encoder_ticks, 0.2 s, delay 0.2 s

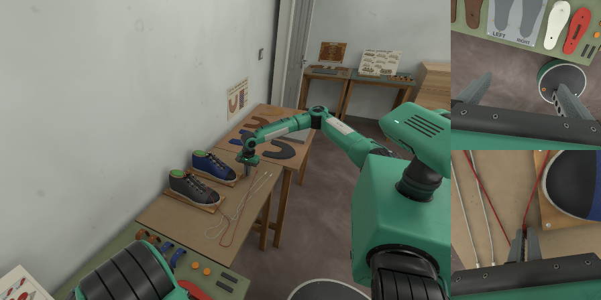R joints 97 54 -108 94 93 -76 -47, 618 -346 26, 0 1 -100, 100 -7 0, 6. L joints 165 70 -139 95 113 -112 18, 455 532 368, 0 0 -100, 0 -100 0, 110. Torso joints 535. Base. Camera 314 599 817, 35 -76 -54, -91 -41 -2
3147,2657,819,3115,3109,1178,1515,6,3925,2849,464,3124,3328,777,2258,110,535,0,0,2048

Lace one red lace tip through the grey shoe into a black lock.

3131,2636,820,3116,3101,1190,1538,0,3925,2849,464,3124,3328,776,2259,110,535,0,0,2048
